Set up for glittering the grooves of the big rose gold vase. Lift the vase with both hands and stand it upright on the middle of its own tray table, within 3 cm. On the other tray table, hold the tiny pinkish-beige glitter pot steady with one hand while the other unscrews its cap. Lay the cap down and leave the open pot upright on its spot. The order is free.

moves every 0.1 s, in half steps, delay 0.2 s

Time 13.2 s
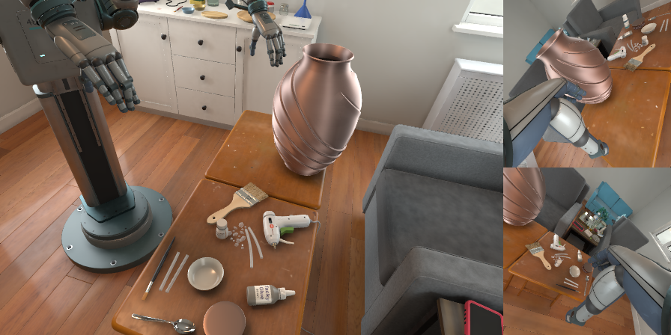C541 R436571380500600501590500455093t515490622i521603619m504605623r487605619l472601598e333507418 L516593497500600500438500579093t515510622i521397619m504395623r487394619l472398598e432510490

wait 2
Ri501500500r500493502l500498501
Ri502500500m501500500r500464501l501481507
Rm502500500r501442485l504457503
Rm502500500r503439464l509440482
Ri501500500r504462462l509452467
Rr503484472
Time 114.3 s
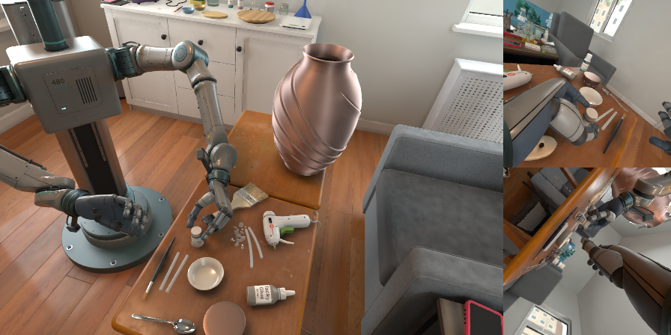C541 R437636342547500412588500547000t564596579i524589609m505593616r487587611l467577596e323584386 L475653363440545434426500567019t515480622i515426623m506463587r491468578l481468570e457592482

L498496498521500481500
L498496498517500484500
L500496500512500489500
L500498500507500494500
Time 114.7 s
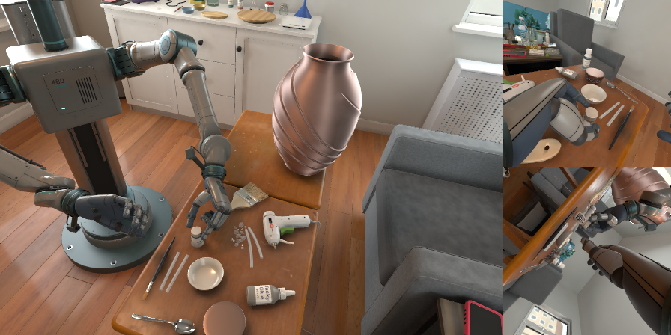C541 R437636342547500412588500547000t564596579i524589609m505593616r487587611l467577596e323584386 L475652363449565444426500567019t515480622i515426623m506463587r491468578l481468570e450583476

hold
hold
L499500496
L497502495t500494500i500506500
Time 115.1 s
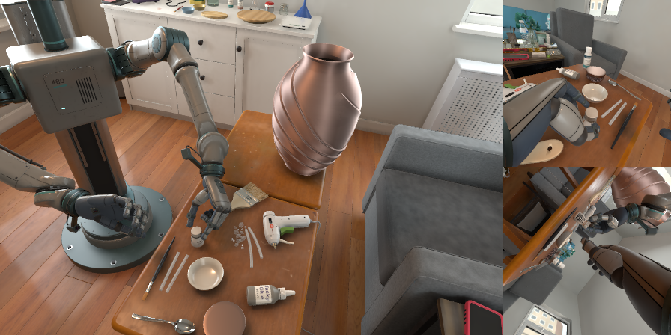C541 R437636342547500412588500547000t564596579i524589609m505593616r487587611l467577596e323584386 L475652363452569447426500567019t515480622i515426623m506463587r491468578l481468570e445579473

Lt500488500
Li500507499
Lt500496500i500506499
Lt500501500i500501500
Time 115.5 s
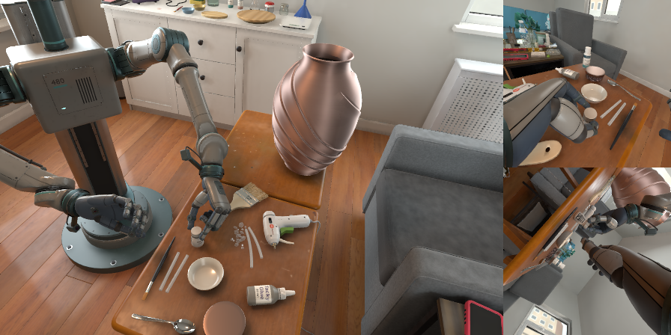C541 R437636342547500412588500547000t564596579i524589609m505593616r487587611l467577596e323584386 L474652363452569447426500567009t515472622i515432623m506463587r491468578l481468570e445580473

Lt502483494i503518496m500501497r500501498l501500499
Lt505465483i507535487m500502496r500501496l502501496
Lt507456472i509546475m500502496
Lt507457473m500502496r500501496l502501496
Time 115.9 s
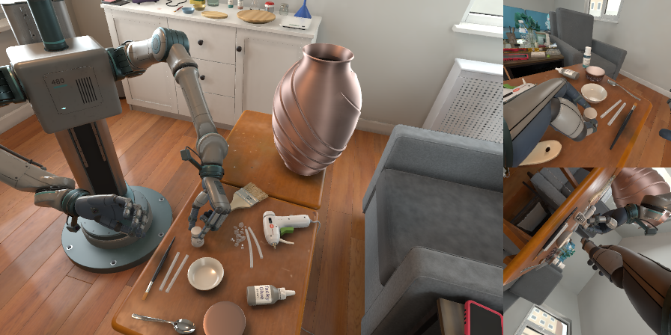C541 R437636342547500412588500547000t564596579i524589609m505593616r487587611l467577596e323584386 L474652363452569447426500567006t515470622i516434623m506463587r491469578l482468570e445580473

Li510547475m500502496r500501496l502500496
Lm500502496r500501496l501501496
Lt506462478i509545478m500501496r500501496l501501496
Lt505467482i508542482m501501496r500501496l500501496
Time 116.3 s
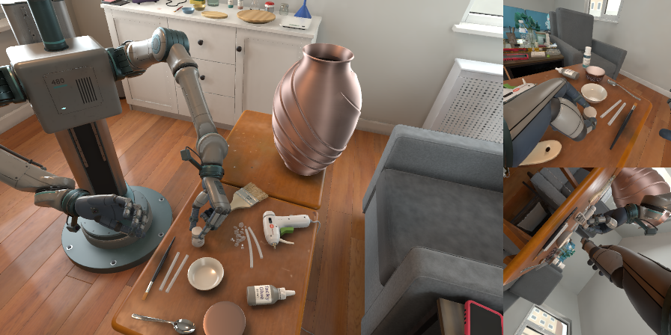C541 R437636342547500412588500547000t564596579i524589609m505593616r487587611l467577596e323584386 L474652363452569447426500567002t515467621i515434623m506466581r492470573l483469564e445580473

Lt504470485i507539485m501501496r500501496
Lt503473487i506536487m500501496r500501496
Lt502477490i505531490m500501496r500501496l501499498
L500494500t502480492i503521494m500501496r500500496
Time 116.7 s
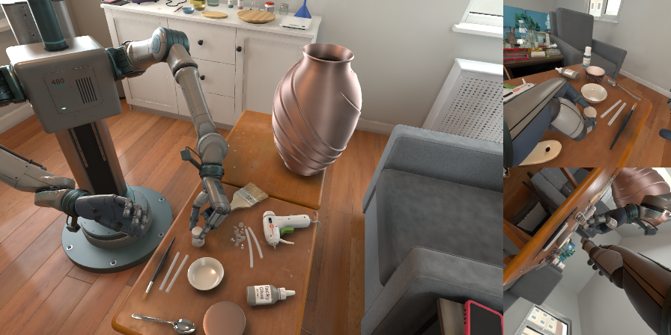C541 R437636342547500412588500547000t564596579i524589609m505593616r487587611l467577596e323584386 L474652363452569447426500567002t515468621i515434623m507468576r492471569l483470559e445580473

L500488500t503485495i501514497m500500497
L500476500t503489497i500510498m500500497r500500497l500499499
L500466500t503492498i500507499m500499498r500500497
L500462500t502492498i500505499m500499499r500499498l500500501
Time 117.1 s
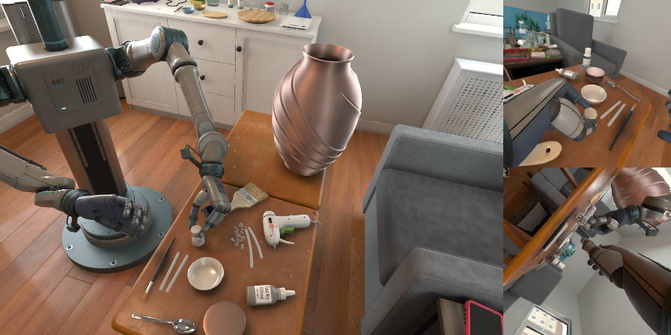C541 R437636342547500412588500547000t564596579i524589609m505593616r487587611l467577596e323584386 L474651363452569447426500567003t514470622i516436623m507468571r492472566l484469557e445579473

L500462500t502487495i501509498m500499500e486480503
L500466500t502482494i502513497e488484502
L500472500t502479492i503519495e488486501
L500480498t503471487i505530490m500500501e492490500
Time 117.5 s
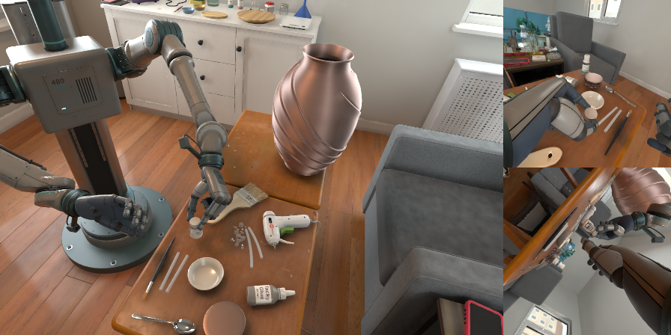C541 R437636342547500412588500547000t564596579i524589609m505593616r487587611l467577596e323584386 L474643363452569446426500567004t516471622i516435623m507467570r492471564l483469557e441574473

L500486498t505460477i508543479
Li508542480
Lt505462480i508540482m500500499
Lt505467484i507535486l501500500
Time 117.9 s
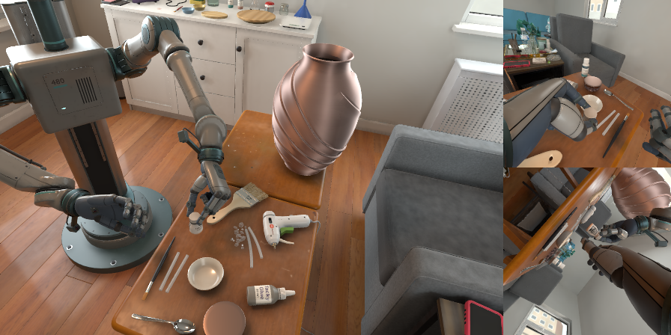C541 R437636342547500412588500547000t564596579i524589609m505593616r487587611l467577596e323584386 L474639362452569447426500567002t515469621i515436623m507467571r492471564l483469557e439572473

Lt504473488i505528490r499500498
L500498502t503480493i503519495
L501488504t502487496i502512497
L499472506t501490497i501509498
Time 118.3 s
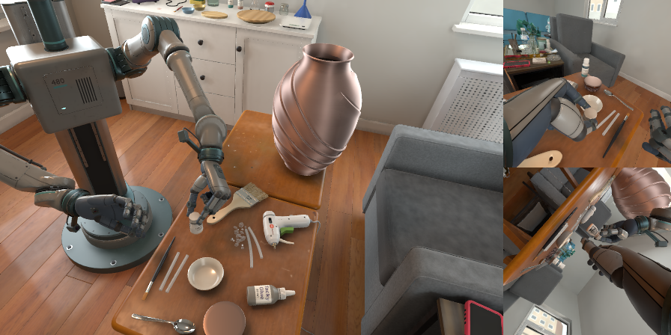C541 R437636342547500412588500547000t564596579i524589609m505593616r487587611l467577596e323584386 L474639362452569447426500567003t515470622i515436622m507467570r492471564l483469556e439572473

L497448513t501492498i501507499r500500499l500500501
L496426519t502483494i502515496m500500502r500499500l501500503
L496416521t504469486i505531489m500500504r500499501l501500504e469456519
L498416521t505465482i507536485m500500502r499500500l501500502e470460521
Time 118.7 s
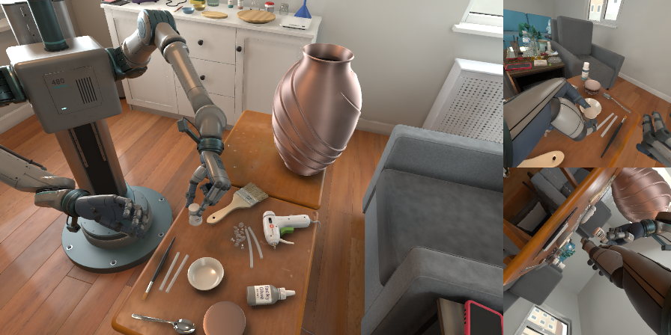C541 R437636342547500412588500547000t564596579i524589609m505593616r487587611l467577596e323584386 L474633364452569446426500567004t515470622i515435623m507467570r492471564l483469556e437568474

L498426519t506460477i508541481m500500499r500500498e468468513
L497436515t507458475i508544478l500500499e464476502
L498454511m500500498r500500497e471484498
L499472506t506463479i508542481e486490501
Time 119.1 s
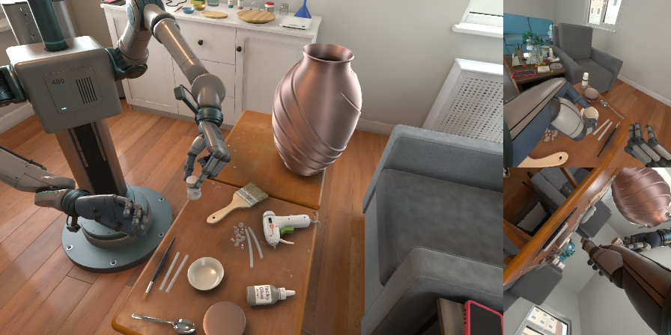C541 R437636343547500412588500547000t564596579i524589609m505593616r487587611l467577596e323584386 L473613369452569446426500567002t515468621i515435623m507467572r492471565l483469558e430559478

L500488502t505467483i507538484m500500499l501500500
Lt504472487i506533488
Lt504475489i505529490
Lt504477491i504526492
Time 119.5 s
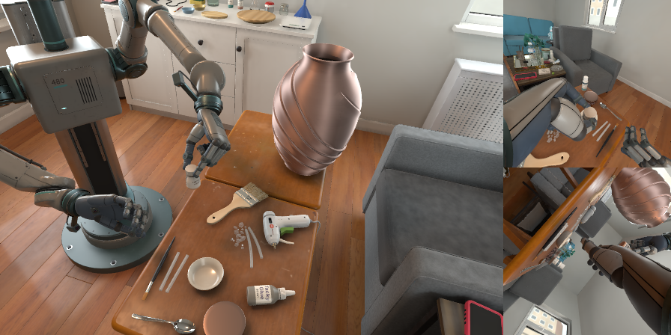C541 R437636343547500412588500547000t564596579i524589609m505593616r487587611l467577596e323584386 L473608370452569447426500567002t515468621i516434623m507467571r492471564l483469557e426557478

R502500502 Lt503480492i504523493
R511502504 Li504522494
R526504507
R551506512 Lt503473488i504528491
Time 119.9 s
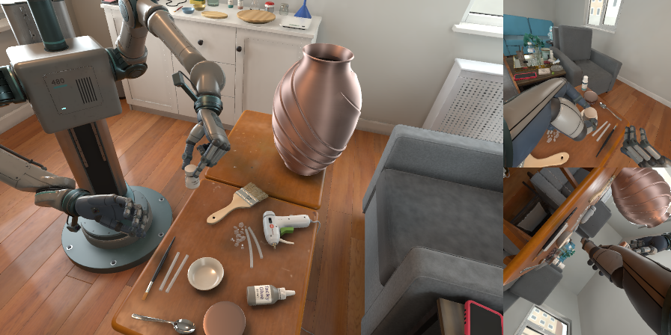C541 R437636343547500412588500547000t564596579i524589609m505593616r487587611l467577596e323584386 L473608370452569447426500567003t515469622i516435623m507467570r492471564l483469557e426557478

R573508517 Lt504469485i504534487
R582510522 Lt505470486i505533488
R580510522e567524517 Lt504473488i504528490
R573506526 Lt504476490i504525492
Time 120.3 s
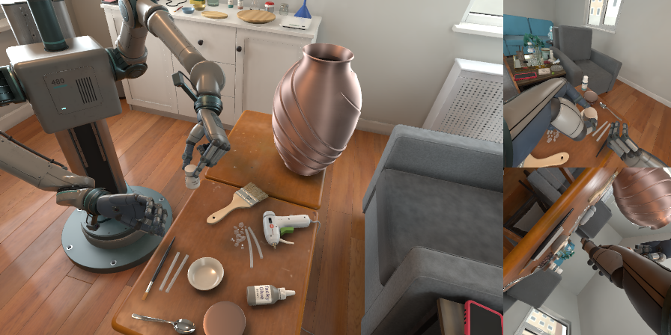C541 R450638345547500411589500547000t564596579i524589609m505593616r487587611l467577596e334586387 L473608370452569447426500567002t515469622i516435623m507467570r492471564l483469557e426557478

R567506529 Lt503481493i502520495
R562502532500498500500
R556502531 Lt505478491i499524492
R547500529 Lt504482494i501516496
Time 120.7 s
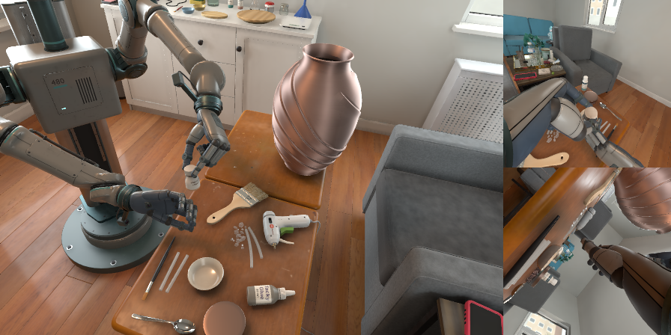C541 R465639351547500412588500547000t564596579i524589609m505593616r487587611l467577596e348590392 L473608370452569447426500567003t514469622i518435623m507467570r492471564l483469557e426557478

R538500527e530514516 Lt502486496i501511498
R526498519 Lt501487496i501510498
R517500511 Lt501487496i501509498
Lt501489497i501507499
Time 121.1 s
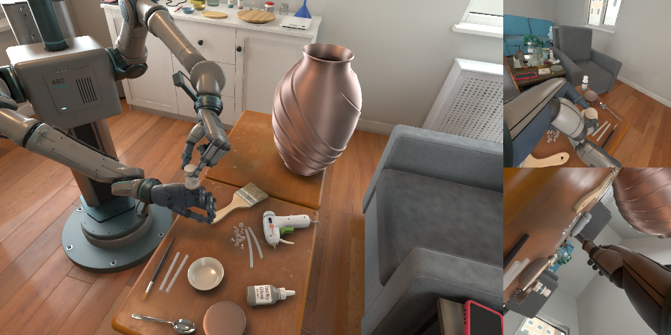C541 R474639356547500412588500547000t564596579i524589609m505593616r487587611l467577596e357593397 L473608370452569447426500567004t517471622i515436622m507467570r492471564l483469557e426557478

Lt501486495i501510498
Lt501481493i502515496
Lt502479492i503518495
Lt502477491i504522494
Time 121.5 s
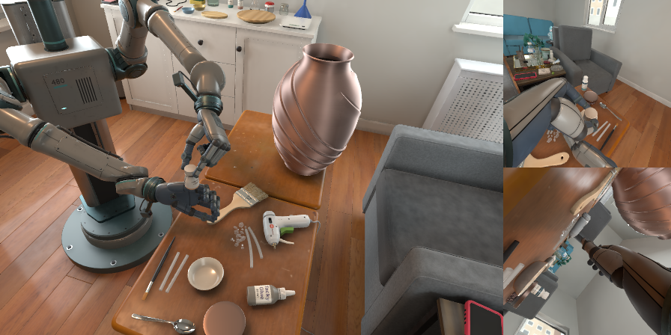C541 R477639358547500412588500547000t564596579i524589609m505593616r487587611l467577596e358594398 L473608370452569447426500567004t516470622i515435623m507467570r492471564l483469557e426557478

Lt504468485i506533488m500500501l501500501
L500504500t506455472i509547475
L500512502t506458474i508545477
L498522502t505463480i507538483m500500499
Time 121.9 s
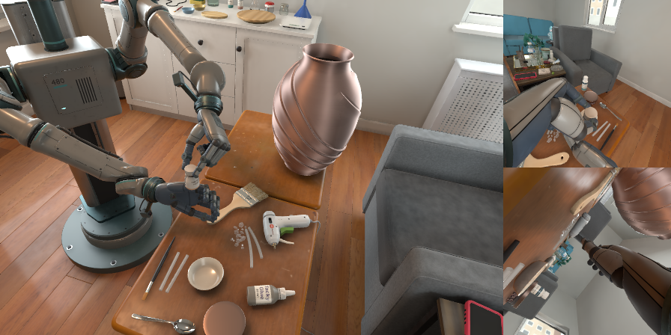C541 R476639358547500412588500547000t564596579i524589609m505593616r487587611l467577596e358594398 L473608370452569447426500567003t516469622i516436623m507467571r492471564l483469557e426557478

L498530500t504470486i506532488l501500500
L498536500t503477491i504524493
L500536500t502483494i503517496
L500532500t501487495i502513497
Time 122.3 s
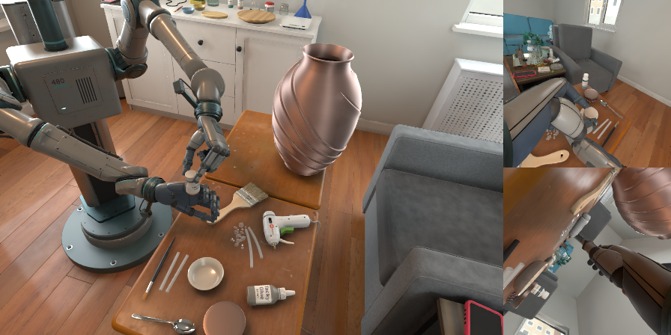C541 R476639358547500412588500547000t564596579i524589609m505593616r487587611l467577596e358594398 L473612370452569447426500567002t516469622i515435623m507467570r492471564l483469557e427557478

L500528500t501490497i500509498
L500518500t501492498i500507499l500500501e513506505
L500510500t501486495i501513497m500500502r499500500l501500503
L500506502t503474489i504526492m500500503r499500501l501500504
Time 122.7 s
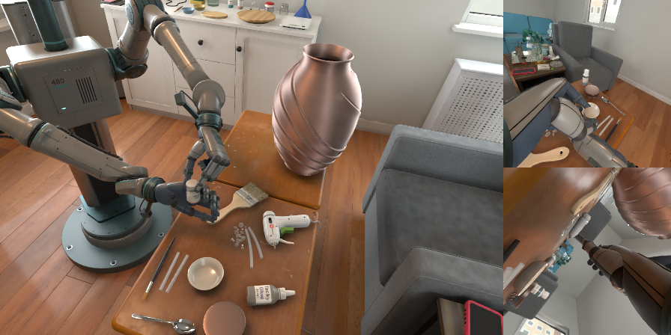C541 R476639358547500412588500547000t564596579i524589609m505593616r487587611l467577596e358594398 L473620370452569447426500567004t516470622i516434623m507467570r492471564l483469556e429559478

Lt504467484i506535487m500500502l501500502
L500500500t505464482i506537485m499500500r500500498
Lt505465482m500500498l501499499
Ri499485497m500483497r501484497l502487498 Lt505470486i505530489
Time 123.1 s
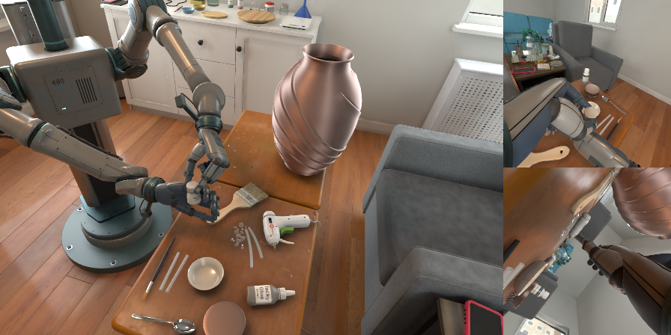C541 R476639358547500412588500547000t564596579i524589609m505593616r487587611l467577596e358594398 L473621370452569447426500567002t515469622i517435623m507467572r492471566l483470558e431560479

Lt504477491i503522494m500500498
Ri499485497m500484496r501485496l502488497 Lt503483494i502516496l501500500
Ri500496499m500496499r500496499l501497499 Lt502487496i502511498
Rt498501500i500495498m500495498r500495498l501497499 Lt501490497i501508499
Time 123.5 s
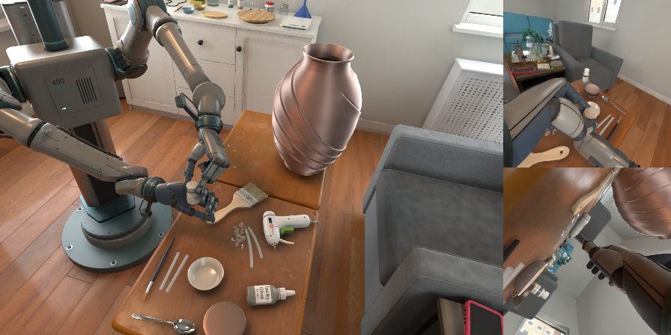C541 R476639358547500412588500547000t564596579i523576607m505578613r488573609l469565594e358594398 L473621370452569447426500567003t516470622i515436623m507467570r492471564l483469557e431560479

Rt496502500i500494498m500494497r500495498l501497499 Lt501492497i501506499m500500501
Ri499494497m500494497r500495498 Lt500491497m500500502r499500500l501500502
Rt497501500i499496498m500495498r500496498l500497499 Lt501486495i501510498
Rt498501499 Lt501480493i502516496
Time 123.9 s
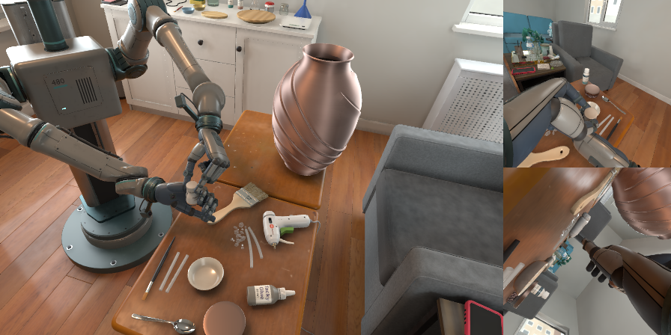C541 R476639358547500412588500547000t562597579i523568605m505571610r488566606l470561593e358594398 L473621370452569447426500567005t516471622i516435623m507467571r492471564l483469557e431560479

Rt498501499 Lt503474489i504523493m500500499r500500499
Rt497501499i500499499 Lt503472488i505528491r500500498l501500500
Ri500497499m500497498r500497498l500498499 Lt504467484i506533488
Rt499500500i500496498m500496498r500496498 Lt505465482i507535486m500500499
